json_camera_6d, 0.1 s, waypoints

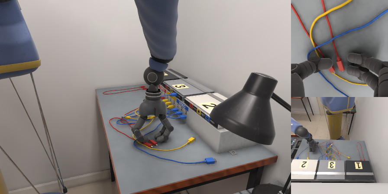R 26 176 795, -2 97 26, 95 -6 31, 29, tips 0 -26 157, 15 26 160, -15 26 160. Camera 464, -1 -93 -36
{"arm": {"position": [0.026, 0.176, 0.795], "rotation": [-0.315, -0.248, 0.916, 0.949, -0.064, 0.309], "gripper": 0.029, "thumb": [0.000, -0.026, 0.157], "index": [0.015, 0.026, 0.160], "middle": [-0.015, 0.026, 0.160]}}

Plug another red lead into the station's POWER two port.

{"arm": {"position": [0.026, 0.181, 0.796], "rotation": [-0.319, -0.248, 0.915, 0.948, -0.068, 0.312], "gripper": 0.030, "thumb": [0.000, -0.028, 0.160], "index": [0.015, 0.027, 0.161], "middle": [-0.015, 0.026, 0.160]}}
